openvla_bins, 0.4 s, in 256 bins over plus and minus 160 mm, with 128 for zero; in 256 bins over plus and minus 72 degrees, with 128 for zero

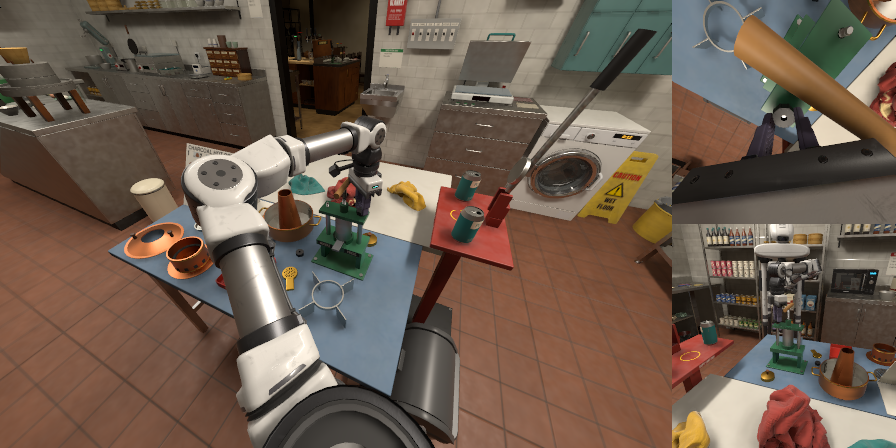R 79 -49 679, 0 75 66, -39 -61 69, 28. Base. Head 7 41. Camera 675, 0 -75 -66

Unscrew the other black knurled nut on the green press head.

128 128 128 128 126 126 99 128 128 128 128 128
